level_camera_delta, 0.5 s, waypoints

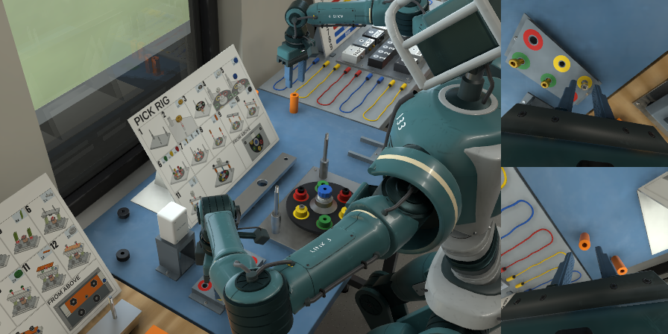R 123 871 1475, 0 100 1, -75 0 -66, 40. L -70 934 762, 0 100 0, -7 0 -100, 30. Base. Camera 1780, -1 63 78, 100 1 0

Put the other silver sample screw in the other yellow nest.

R500500500 L500502500500500500470 B500500500
